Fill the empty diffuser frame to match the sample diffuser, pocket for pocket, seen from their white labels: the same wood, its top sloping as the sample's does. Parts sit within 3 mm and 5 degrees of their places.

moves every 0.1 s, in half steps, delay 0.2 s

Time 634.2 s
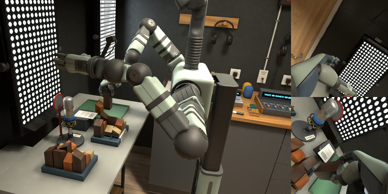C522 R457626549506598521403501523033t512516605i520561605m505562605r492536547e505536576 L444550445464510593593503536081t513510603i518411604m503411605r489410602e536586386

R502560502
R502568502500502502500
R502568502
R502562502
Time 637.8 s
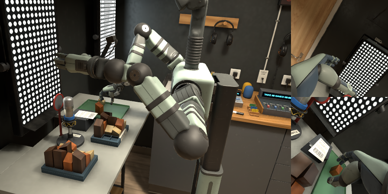C522 R453640566481597515417476550050t512508605i520571605m505570605r492534555e499542572 L444550445464510593593503536081t513510603i518411604m503411605r489410602e536586386

R478518600477546527500e485532548
R477520604475546519500e496526566
R475520605474548513500e504526577
R475518605474548503500
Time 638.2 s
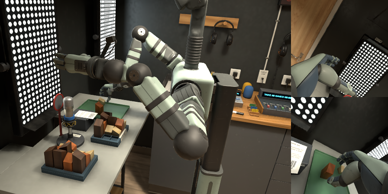C522 R448643584467594509441471575050t512508605i520571605m505570605r492534556e496548581 L443550445464510593593503536081t513510603i518411604m503411605r489410602e536586386

R473518603473548495500
R472518601473548487500
R472518597476546480500
R475522590479542477500
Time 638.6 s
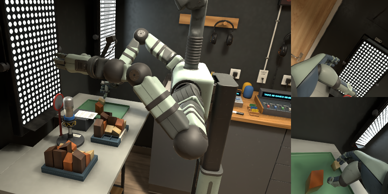C522 R442647606468595503473488595050t512508605i520571605m505570605r492534556e499553596 L444550445464510593593503536081t513510603i518411604m503411605r489410602e536586386

R477526582483540477500
R481530561488530480500
R486532541493520485500
R494528523497512493500
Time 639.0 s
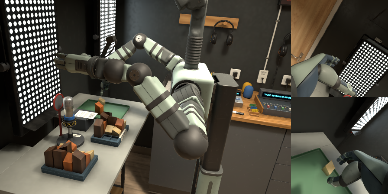C522 R436654626486599496505505600050t512508605i520571605m505570605r492534556e494563597 L443550445464510593593503536081t513510603i518411604m503411605r489410602e536586386

R500522510
R503512504
hold
hold
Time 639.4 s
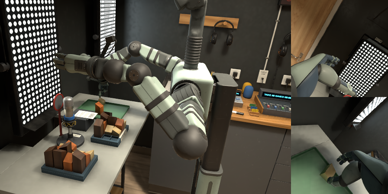C522 R436659629490599495510506599050t512508605i520571605m505570605r492534556e491570595 L444550445464510593593503536081t513510603i518411604m503411605r489410602e536586386

hold
R502508500
R504518499502502500500
R504532499
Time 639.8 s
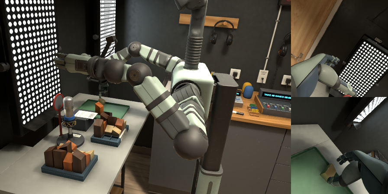C522 R436660629490599495510506599050t512508605i520571605m505570605r492534556e491570595 L444550445464510593593503536081t513510603i518411604m503411605r489410602e536586386

R502540502t500501500i500498500m500498500
R502536502t500505500i500495500m500495500
R502524502t500508500i500492500m500492500
R502512500t500509500i500495500m500495500
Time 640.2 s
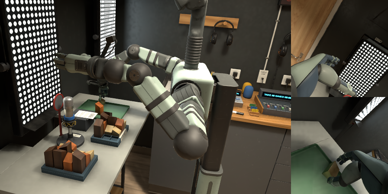C522 R436667629490599496511505599046t512510605i520569605m505569605r492534556e490576594 L443550445464510593593503536081t513510603i518411604m503411605r489410602e536586386

Rt500504500i500495500m500495500
Rt500500499i500499500m500499500
R504498501t501505499i499496499m500497499r500500499
Rt501513498i499494499m500495499r500500497
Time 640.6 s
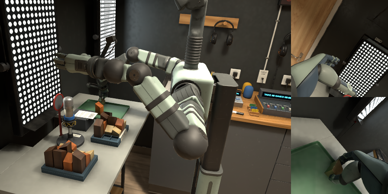C522 R436669628490599496511505599036t512515605i520564606m505563605r492534556e489577594 L444550445464510593593503536081t513510603i518411604m503411605r489410602e536586386

Rt501516497i499493499m500493498
R502498502
R502492502t501516497i499491499m500491498r500500498
R502484502r500500498
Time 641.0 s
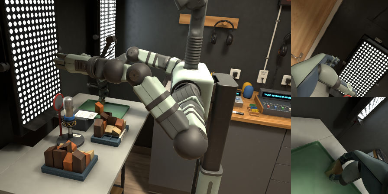C522 R436669628490599496511505599033t513517604i520563605m505563605r492534553e489577594 L444550445464510593593503536081t513510603i518411604m503411605r489410602e536586386

R504476499500498500500r500500498
R507470495r500500498
R513464483503494504500
R520460468504488509500r500500498
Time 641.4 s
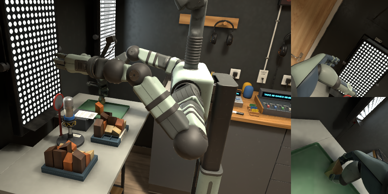C522 R436665628490599496510505599033t513516605i520562606m506562605r492534551e490573595 L443550445464510593593503536081t513510603i518411604m503411605r489410602e536586386

R531454447507480513500
R537450430509474517500
R543450418510470519500r500501499
R546454412512468518500
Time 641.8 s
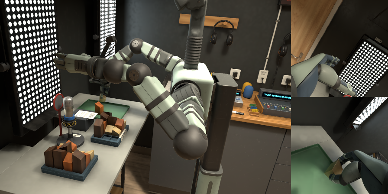C522 R441655617481598499496500600033t513516605i520562606m506562605r492534549e496559597 L444550445464510593593503535081t513510603i518411604m503411605r489410602e536586386

R545462408513466516500
R543468406513466514500i500492498r499501499e500470457
R543472404514466511500e491476443
R540476403514466508500e489472412
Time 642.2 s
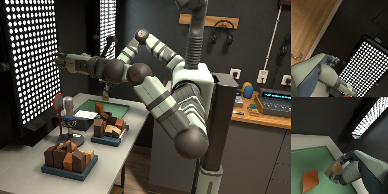C522 R448647600470595502475490596033t513516605i520562606m506562605r492535548e499549591 L444550445464510593593503535081t513510603i518411604m503411605r489410602e536586386

R538476401513466504500e493468391
R538476401513466502500e506468381
R536476401512466498500e519468388
R534476402511464494500e528472411
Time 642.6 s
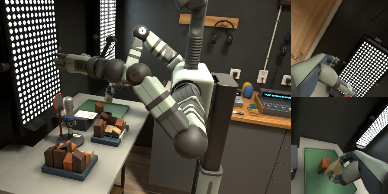C522 R457641576464593502449479584033t512516605i520562605m506562605r491536547e498542570 L443550445464510593593503536081t513510603i518411604m503411605r489410602e536586386

R530478403508464490500
R528480401506464487500
R526484399505464483500e523478483
R523490398502462479500e513488502
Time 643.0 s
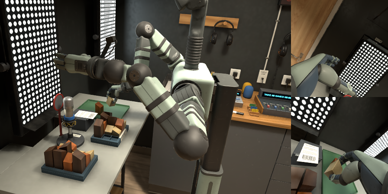C522 R463637556469595500430477568033t512516605i520562605m506562605r491536547e505536554 L444550445464510593593503536081t513510603i518411604m503411605r489410602e536586386

R521498398500462478500e502496508
R518508401497462476500
R517526407495464476500
R515542418494468479500
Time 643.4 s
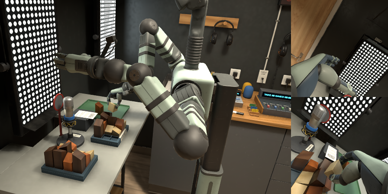C522 R467635534484599495412488545033t512516605i520562605m506562605r491536547e506535554 L444550445464510593593503536081t513510603i518411604m503411605r489410602e536586386

R512552435495476485500
R507554454496482489500
R507544472497488493500
R506528487497494496500
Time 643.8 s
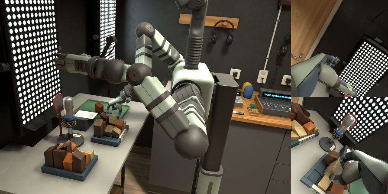C522 R470646516501599490403504525033t512516605i520562605m506562605r491536547e500542551 L443550445464510593593503536081t513510603i518411604m503411605r489410602e536586386

R504512497498498498500
hold
hold
hold
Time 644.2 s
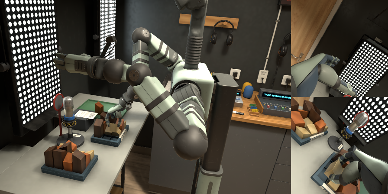C522 R471650514504599489403506522033t512516605i520562605m506562605r491536547e498545550 L444550445464510593593503536081t513510603i518411604m503411605r489410602e536586386

hold
hold
R502508502
R504518501502500502500
R504536501e482536481
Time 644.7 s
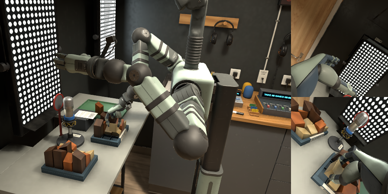C522 R471651514503599488403506522033t512516605i520562605m506562605r491536547e498545549 L444550445464510593593503536081t513510603i518411604m503411605r489410602e536586386

R504548501502500502500e468558492
R502546502e467558500
R500534502e476544503
R503524504t502517496m499492497e484532501
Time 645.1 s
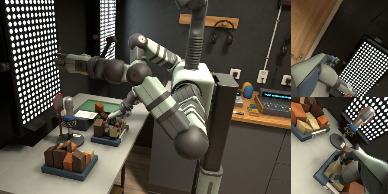C522 R471660514503599490403505522033t512516605i520562605m506562605r491536547e493555548 L443550445464510593593503536081t513510603i518411604m503411605r489410602e536586386

R505518503e486528503
R505514503
R502512502
R500508502
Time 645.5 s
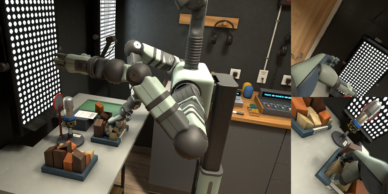C522 R471664514503599490403505522033t513516605i521562605m505562605r491536547e490561548 L444549445464510593593503536081t513510603i518411604m503411605r489410602e536586386

hold
R502500502
hold
Rt501512498i499495499m500494499
R502498502t500504500i500498500m500498500
Rt500499500i500501500m500501500
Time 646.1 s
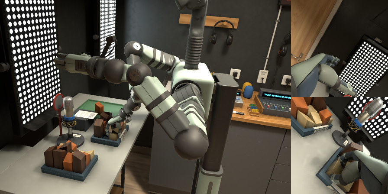C522 R471665514503599490403505522037t513514605i520563605m505563605r491536547e490561548 L443550445464510593593503536081t513510603i518411604m503411605r489410602e536586386

hold
Ri500501500
Rt500499500i500501500m500501500
R502498502t500497500i500503500m500503500
R502492502t500494500i500505500m500506500r500499502
R503484504t500496500m500504500r500498505
R501464506t500498500r501498505
R500442508500496502500m500501500r501499505
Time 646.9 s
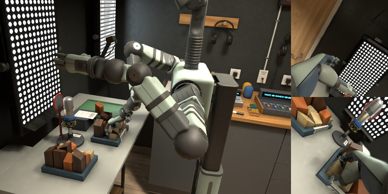C522 R471664514503599490402505522046t513510605i520568605m505568605r491535549e490560548 L444550445464510593593503536081t513510603i518411604m503411605r489410602e536586386

R497422517500492508500t500499500i499502500m500502500r500500504
R495412529500488512500
R488418545501480518500t500499500
R481432561504472522500i500501500m500501500e522462594
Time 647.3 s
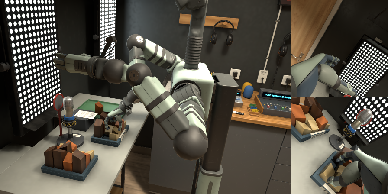C522 R470649517498600490401500516048t513509605i520570605m505570605r491534555e495548556 L444550445464510593593503535081t513510603i518411604m503411605r489410602e536586386

R474454576507464527500
R469474585508460529500
R472488577509464525500
R478498565510470520500
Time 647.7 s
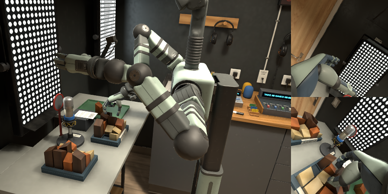C522 R465638530484598492402483495049t513508605i520570605m505570605r491534555e499544581 L444550445464510593593503535081t513510603i518411604m503411605r489410602e536586386

R481502559512472518500
R481506561513472516500
R478508563515470513500e570568619
R476510568517468513500e569546585
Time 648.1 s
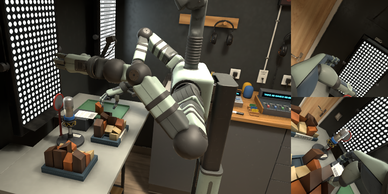C522 R459638544471596494409471472050t513508605i520571605m505570605r491534555e508557612 L443550445464510593593503535081t513510603i518411604m503411605r489410602e536586386

R472510575519464513500e567538565
R465514584523460512500
R461518593528456507500
R460522599531456502500
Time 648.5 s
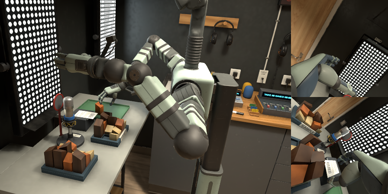C522 R451641562463593499423469444050t513508605i520571605m505570605r491534555e523566628 L444550445464510593593503535081t513510603i518411604m503411605r489410602e536586386

R460522597532456498500
R463524593531458492500
R467524582529464490500
R474528564522470490500
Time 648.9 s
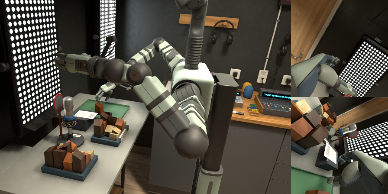C522 R443646584464593508446486417050t513508605i520571605m505570605r491534555e525566629 L444550446464510593593503536081t513510603i518411604m503411605r489410602e536586386

R482526544517480493500
R493522526509490496500
R500514512504496497500
hold
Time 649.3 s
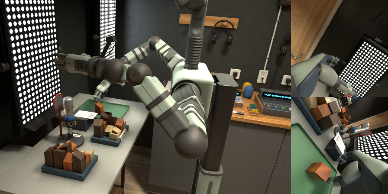C522 R438651594467593514459499409050t513508605i520571605m505570605r491534555e519565625 L443550445464510593593503536081t513510603i518411604m503411605r489410602e536586386

R502500500
hold
hold
hold
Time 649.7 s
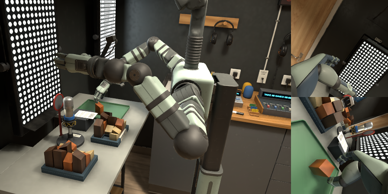C522 R438653595467593514460500408050t513508605i520571605m505570605r491534555e518566624 L444550445464510593593503536081t513510603i518411604m503411605r489410602e536586386

R502508500
R502518500500500502500
R502530500
R502538502t500501500i500498500m500498500
R502534502t500505500i500495500m500495500
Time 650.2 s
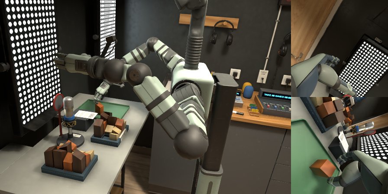C522 R438657594467593515460500408050t513508605i520571605m505570605r491534555e517568624 L444550445464510593593503536081t513510603i518411604m503411605r489410602e536586386

R502522502t500508500i500492500m500492500
R502510500t500509500i500495500m500495500
Rt500504500i500495500m500495500
Rt500500499i500499500m500499500
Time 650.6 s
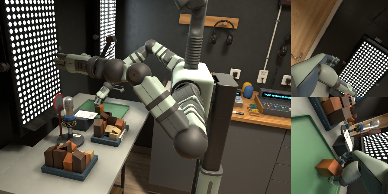C522 R438662594467593515460500408037t513515605i520564605m505564605r491534555e515571624 L443550445464510593593503536081t513510603i518411604m503411605r489410602e536586386

Rt500506499i500497500m500497499
Rt501513497i500495499m500495498r500500497
Rt501516497i499493499m500493498
hold
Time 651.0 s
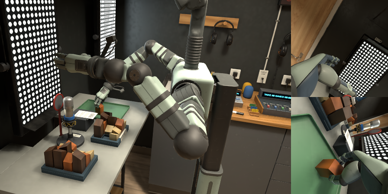C522 R438662594467593515460500408034t513516604i520563605m505563605r491534554e515571624 L444550445464510593593503536081t513510603i518411604m503411605r489410602e536586386

R504492497t501515497i499491498m499492498r500500498
R505482493r500500498
R509464482498498500500r500500498e513488506
R514446467494496501500r500500498e520480506
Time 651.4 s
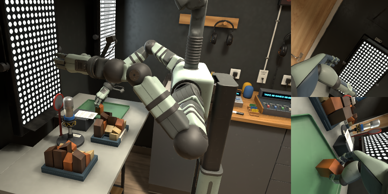C522 R438662594467593515460500408033t513516604i520562605m505562605r491534552e515570624 L444550445464510593593503536081t513510603i518411604m503411605r489410602e536586386

R519432450490494502500
R522424437490494502500r500501498
R527422426490492502500
R529428419488492502500
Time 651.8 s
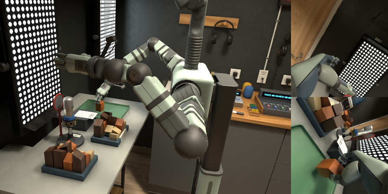C522 R441650586465593509463495407033t513516604i520562605m505562605r491534549e520564625 L444550446464510593593503535081t513510603i518411604m503411605r489410602e536586386

R528438413490492502500
R529448407492492502500r500501499
R532458402494492501500e486478480
R534466400498492502500e478476472
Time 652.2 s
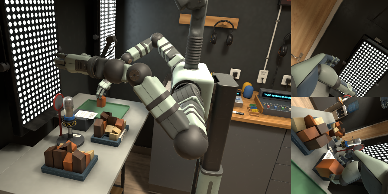C522 R447634564464593500469488406033t513516604i520562605m505562605r491535548e522557623 L444550445464510593593503536081t513510603i518411604m503411605r489410602e536586386

R535476396502494502500e465468456
R535484394506494499500e456462439
R535492394510494498500
R533498394512496500500
